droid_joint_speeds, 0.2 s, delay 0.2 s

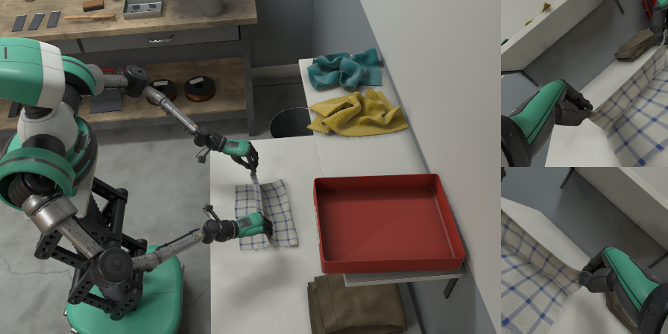R joints 46 38 -73 78 -18 -21 82, 621 -133 877, 48 14 -87, 82 28 50, 0, tips 13 42 125, 17 55 126, 3 50 126, -12 47 121, -27 49 109. L joints 47 44 -76 86 -20 -24 89, 598 139 890, 48 -16 -86, -82 26 -51, 0, tips 16 -43 124, 24 -51 126, 6 -47 125, -12 -47 122, -28 -49 109. Torso joints 363. Base. Camera 590 -1076 2241, 0 67 -74, 100 -6 -6

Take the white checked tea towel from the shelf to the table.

[-0.44, -0.11, 0.42, -0.03, -0.65, 0.12, 0.25, 1.00, 0.000, 0.000, 0.000, 0.000, 0.000, 0.000, 0.000, 0.000, 0.000, 0.000, 0.000, 0.000, 0.000, 0.000, 0.000, -0.40, -0.07, 0.31, -0.04, -0.64, 0.07, 0.33, 1.00, 0.000, 0.000, 0.000, 0.000, 0.000, 0.000, 0.000, 0.000, 0.000, 0.000, 0.000, 0.000, 0.000, 0.000, 0.000, 0.000, 0.000, 0.000, 0.00]
